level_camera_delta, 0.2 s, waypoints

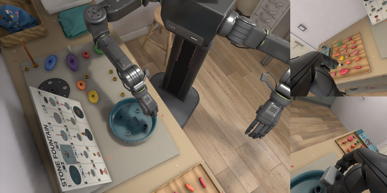R 81 906 423, 0 100 0, 72 0 -69, 30, tips 13 17 104, 20 60 105, 5 60 105, -8 35 47, -18 35 43. L 445 744 312, 0 100 0, 56 0 83, 81, tips 13 10 103, 18 -89 104, 3 -90 105, -11 -90 102, -24 -88 86. Base. Camera 1068, 6 88 48, 100 -7 0

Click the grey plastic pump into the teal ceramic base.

R476533500500513500485t503532488i498483495m500483494r500499501l500500500 L500500500 B500500500
